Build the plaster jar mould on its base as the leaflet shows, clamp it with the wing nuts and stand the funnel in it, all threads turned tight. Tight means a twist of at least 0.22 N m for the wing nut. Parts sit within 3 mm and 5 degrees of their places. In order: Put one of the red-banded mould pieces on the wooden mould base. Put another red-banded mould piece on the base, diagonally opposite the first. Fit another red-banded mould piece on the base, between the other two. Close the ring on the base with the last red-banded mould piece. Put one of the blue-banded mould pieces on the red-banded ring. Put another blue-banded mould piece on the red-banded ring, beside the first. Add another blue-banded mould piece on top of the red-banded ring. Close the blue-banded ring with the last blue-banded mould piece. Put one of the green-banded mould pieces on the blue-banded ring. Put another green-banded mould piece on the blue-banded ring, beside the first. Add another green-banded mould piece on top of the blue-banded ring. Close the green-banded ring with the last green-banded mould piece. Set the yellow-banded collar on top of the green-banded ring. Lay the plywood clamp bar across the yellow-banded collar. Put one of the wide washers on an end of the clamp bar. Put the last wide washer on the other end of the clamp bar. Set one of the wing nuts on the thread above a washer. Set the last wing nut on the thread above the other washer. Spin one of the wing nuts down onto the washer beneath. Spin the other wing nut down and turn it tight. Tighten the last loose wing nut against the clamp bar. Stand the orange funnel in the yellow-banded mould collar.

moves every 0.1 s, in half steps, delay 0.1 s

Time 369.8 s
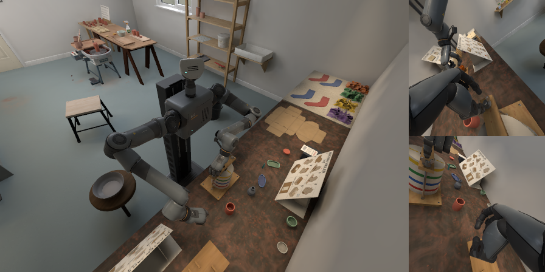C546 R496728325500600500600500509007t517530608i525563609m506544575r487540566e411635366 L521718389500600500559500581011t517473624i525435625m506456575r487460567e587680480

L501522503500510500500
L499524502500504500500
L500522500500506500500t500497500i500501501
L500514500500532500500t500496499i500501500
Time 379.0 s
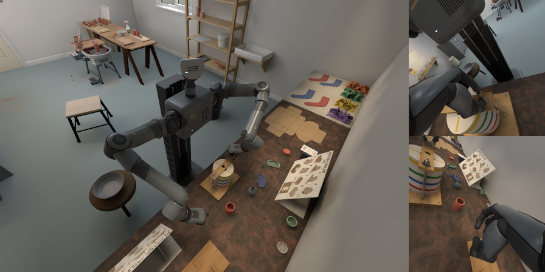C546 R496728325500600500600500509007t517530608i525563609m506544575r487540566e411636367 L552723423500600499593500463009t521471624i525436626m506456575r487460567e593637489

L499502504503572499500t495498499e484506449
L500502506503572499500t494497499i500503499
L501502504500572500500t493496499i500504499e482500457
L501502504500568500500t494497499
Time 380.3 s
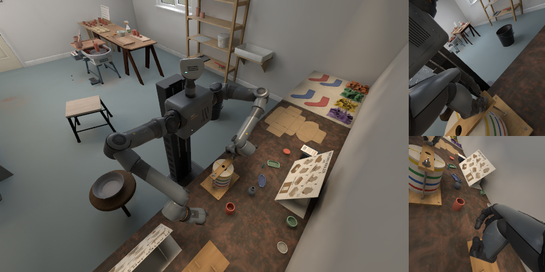C546 R496728325500600500600500509007t517530608i525563609m506544575r487540566e411635366 L551723424500600500559500419006t520470623i525438624m506456571r487460563e589639476

L498468499498496499500i500497501
L498466499
L500480500
L502494501
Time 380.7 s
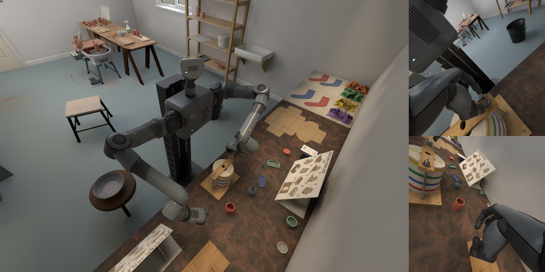C546 R496728325500600500600500509007t517530608i525563609m506544575r487540566e411635366 L551717424500600500565499424012t517473623i525434625m506456575r487460566e590636479

hold
hold
Lt500499500
Rt499497504i500504506
Rt499486512i501517514
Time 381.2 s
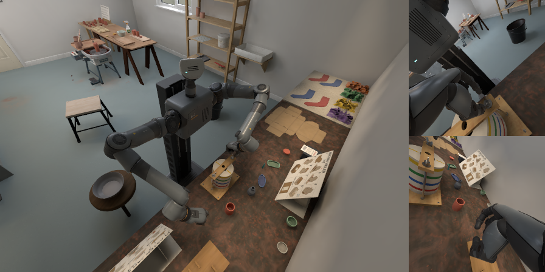C546 R496728325500600500600500509007t517530608i525563609m506544575r487540566e411635366 L551716424500600500565500424012t517473623i525434625m506456575r487460566e590636479

Rt500474515i503532515
Rt501466509i503532507
Rt501473502i502523499
Ri501511498
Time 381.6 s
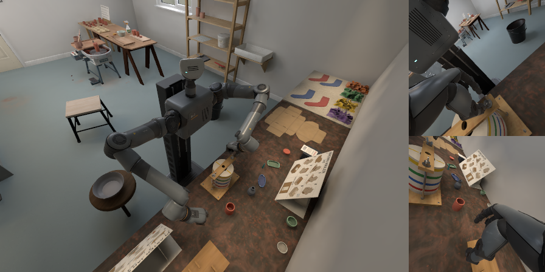C546 R496728325500600500600500509049t517504623i528594626m506544575r487540566e411635366 L552716424500600500565500424012t517473623i525434625m506456575r487460566e590636479

Rt500493499
hold
hold
hold
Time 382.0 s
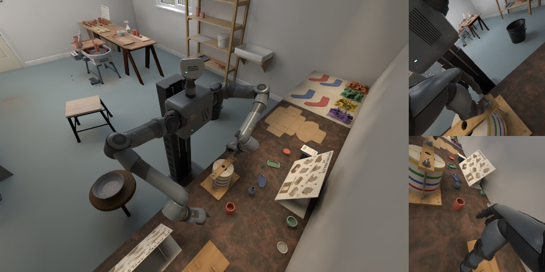C546 R496728325500600500600500509071t517487622i529606624m506544575r487540566e411635366 L551716424500600500565500424012t517473623i525434625m506456575r487460566e590636479

R501490498500506500500t500502501i500497501 L502490501500496500500
R502480494500512500500t500508501i499492501 L506476502500488500500
R505476476500524500500t500512501i499489501 L517462505500472500500e505478531
R511478457500540500500t500513501i499489500 L528452511500458500500e507470550
R516488442500552500500t500502502i500498501 L542452513501448503500e511476566
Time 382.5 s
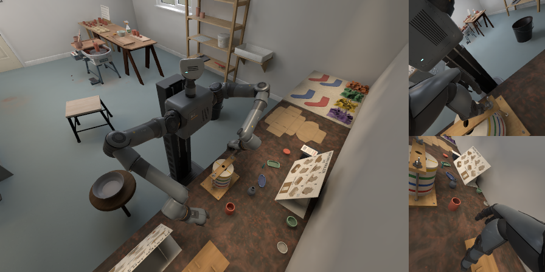C546 R497725322500600500600500499060t517493623i528597625m506544575r487540566e410634367 L553712424501600500573499432012t517473623i525434625m506456575r487460566e590634483

R520500437499560502500t500495501i500499500 L552460514501440503500e510482574
R518508436499564502500t500499499i500497499 L556466515500436500500e505482579
R516510442498564499500t500505499i500498500 L554470515500434500500e501484578
R511510443499566497500t500500499 L552472516500432500500e497486577
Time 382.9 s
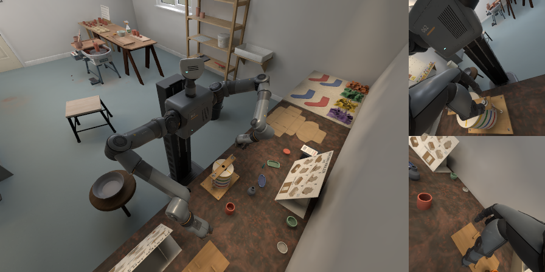C546 R500724309499600501590501457055t517496624i528591625m506544575r487540566e412638365 L564702427500600500595500470012t517473623i525434625m506456575r487460566e592629499

R506512441499570497500t500503500i500494500m500500499r500500499 L552472516500430500500e491484577
R499514441498572499500t500501500i500498500m500500501r500500501 L553472517500428500500
R495514442497572501500t500503500i500501500m500500501r500500501 L554470515499428502500
R490514445497572501500t500508500i500497500m500500498r500501498 L556470515499428502500
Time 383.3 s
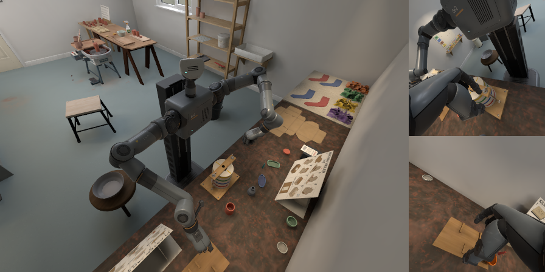C546 R502726297501600501557501418048t517501624i527587625m506544574r487540566e415647361 L575696430501600500597499523012t517473623i525434625m506456575r487460566e590626516

R483514448499572502500t499499500i500501500m500500499r500501500 L558470516500430500500
R476514451500572500500t500503500i500496500m500500499r500500499e535538482 L559468518500430500500e472490564
R469514453499572502500t499498500i500503500m500500502r500500501e539534483 L561466519500430500500e469490559
R464514455499570502500t500499500 L562468517500436500500
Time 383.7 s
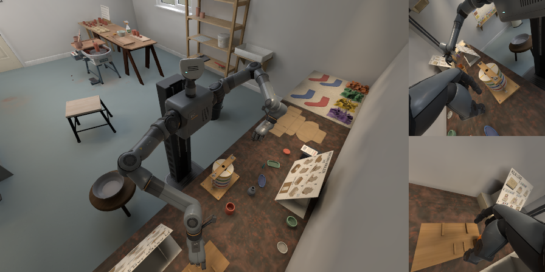C546 R499729285501600501506501400046t517503624i527588626m506544574r487541566e421656357 L588690434500600500571500571012t517473623i525434625m506456575r487460566e585624532

R459516458499570502500m500500501r500500501 L560474516500448500500
R452516460499572502500 L552486514500466500500
R447518461501572503500 L543498511501482498500
R447526462502568501500 L529512509501490498500
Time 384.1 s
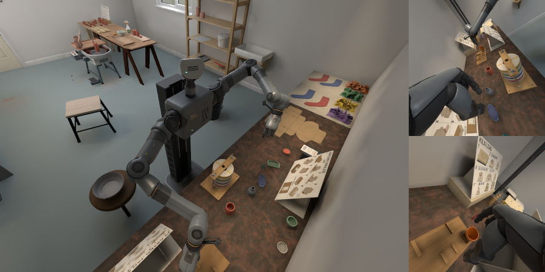C546 R490732275501600500454500411048t517503624i527590625m506544575r487541567e430664353 L601684438499600500538500593012t517473623i525434625m506456575r487460566e581625540

R449536463502564501500 L515522505
R454542471501554503500 L506520502
R470540480499538502500
R481544488499522502500
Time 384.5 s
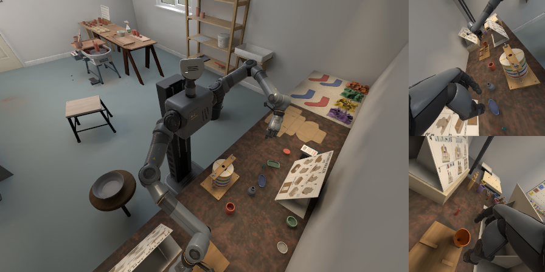C546 R479739267501600500418501442048t517503624i527590625m506544575r487541567e442672352 L605688439500600500534500594012t517473623i525434625m506456575r487460566e581626541

R488548492499510502500
R493546496
R496538499 L500500500
R498524499
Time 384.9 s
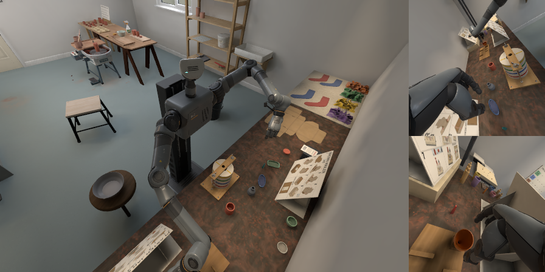C546 R476748265500600500413500451048t517503624i527590625m506544575r487541567e450678353 L605688439500600500534500594012t517473623i525434625m506456575r487460566e581626541

hold
hold
R500500500
R500510500
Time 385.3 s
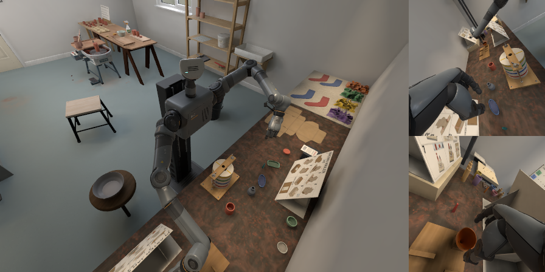C546 R476752265500600500413500451048t517503624i527590625m506544575r487541567e452679353 L605688439500600500534500594012t517473623i525434625m506456575r487460566e581626540

R501520498
R501532498
R501540496
R503536499
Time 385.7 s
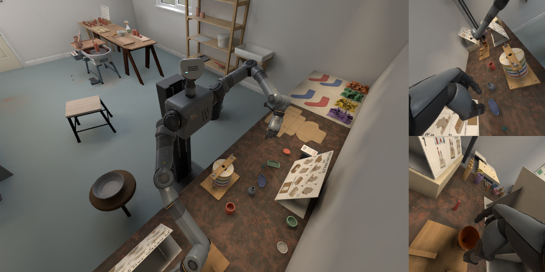C546 R475756265500600500413500451048t517503624i527590625m506544575r487541567e455682354 L605688439500600500534500594012t517473623i525434625m506456575r487460566e581626540

R502524501498500499500
R500512500
hold
hold
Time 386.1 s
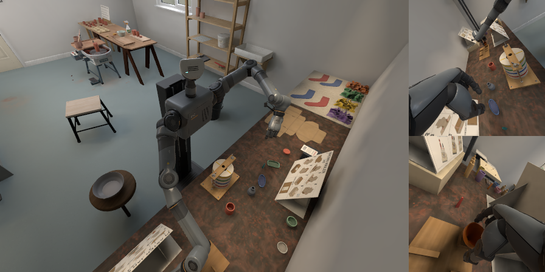C546 R476762265500600500413500451048t517503624i527590625m506544575r487541567e460685356 L605688439500600500534500594012t517473623i525434625m506456575r487460566e581626540

hold
Rt500506500i499494500
Rt500510500i499490500
Ri499491500
Rt500508499i499491499
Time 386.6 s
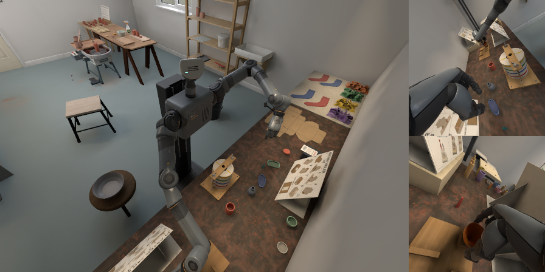C546 R476762265500600500413500451037t517510624i527583626m506544575r487541567e460685356 L605688439500600500534500594012t517473623i525434625m506456575r487460566e581626540

Rt500506499i500496499
Ri499492499m500500499r500500499
Rt502515499i499483497m500500497r500500497
Rt502523497i498474495
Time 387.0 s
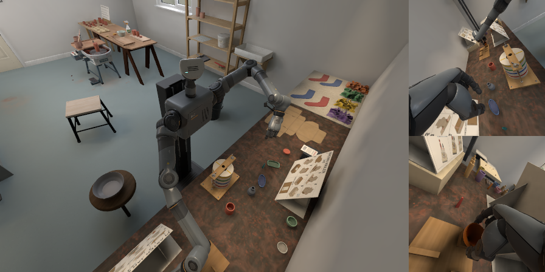C546 R476762265500600500413500451033t516512623i527579625m506544574r487541566e460685356 L605688439500600500534500594012t517473623i525434625m506456575r487460566e581626540

Ri498476495m500500497r500500497
Rt504528495i498473493m500500497r500500497
Rt505527495i498475494m500500497r500500497
Rt505525496i498476494m500500497r500500497
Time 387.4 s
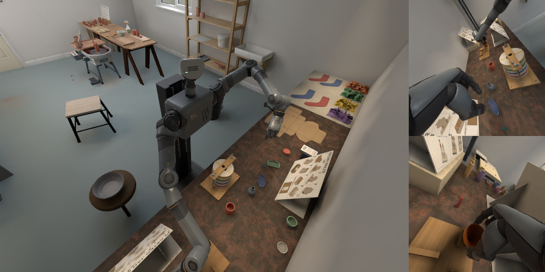C546 R476762265500600500413500451032t514512623i526577625m506544570r487541562e460685356 L605688439500600500534500594012t517473623i525434625m506456575r487460566e581626540

Rt505523497i498477495m500500497r500500497
Rt505522497i498478495m500500497
Rt505520497i498480496m500500497r500501498
Rt504519497i498481496m500500497r500501498
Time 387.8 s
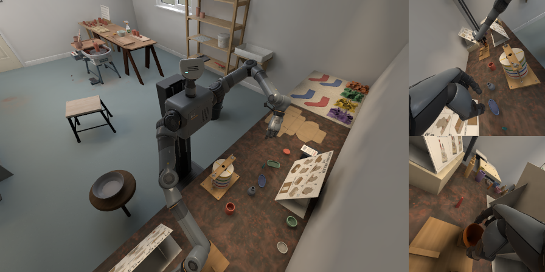C546 R476762265500600500413500451032t515512624i526577625m506544566r487541559e460685356 L605688439500600500534500594012t517473623i525434625m506456575r487460566e581626540

Rt504519498m500501498
Ri499482497m500501498r500501499
hold
Rt504520497i498481496
R499494502
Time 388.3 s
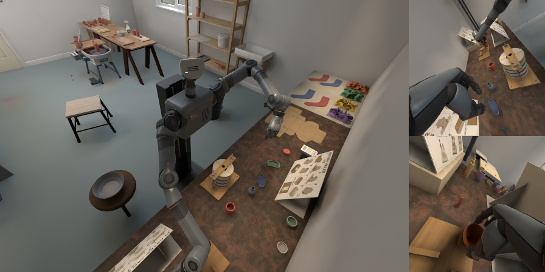C546 R476762265500600500413500451033t516512624i526578625m506545563r486542557e460685356 L605688439500600500534500594012t517473623i525434625m506456575r487460566e581626540

R499480502e480482490
R500464500
R500452500
R504450508500494500500
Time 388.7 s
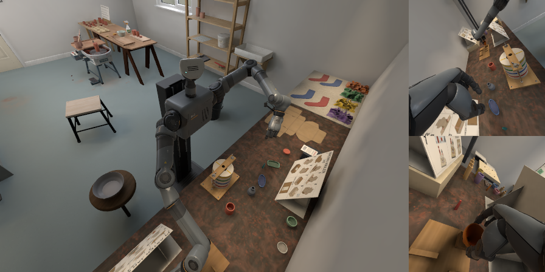C546 R476757265500600499413500451032t516512623i526578625m506545563r486542557e456682354 L605688439500600500534500594012t517473623i525434625m506456575r487460566e581625540

R512452516501486498500
R526454531501476498500
R542452553501462498500
R556452570501448496500
